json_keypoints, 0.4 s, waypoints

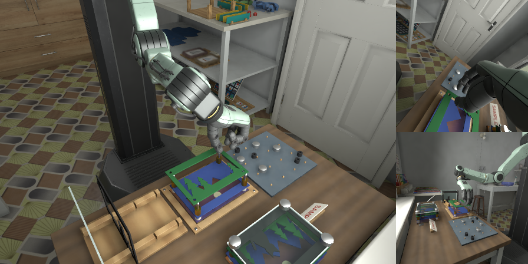R 641 -8 828, 0 4 -100, -3 100 4, 19, tips 19 37 148, 30 75 150, 8 75 150, -13 49 80. Base. Camera 1057 -388 1304, -65 45 -61, 57 82 1
{"arm": {"points": [641.6, -13.2, 947.8, 642.1, -27.9, 827.1, 640.7, 11.0, 828.7], "thumb": [19.4, 37.1, 148.4], "index": [30.4, 74.9, 150.2], "middle": [7.9, 75.5, 149.6], "ring": [-13.4, 48.6, 79.6]}, "base": [0.0, 0.0, 0.000]}

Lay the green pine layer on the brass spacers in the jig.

{"arm": {"points": [639.9, -15.8, 925.5, 640.3, -30.4, 804.8, 639.0, 8.2, 806.4], "thumb": [19.5, 36.9, 148.5], "middle": [7.7, 75.3, 149.6], "ring": [-13.3, 48.6, 79.7]}}
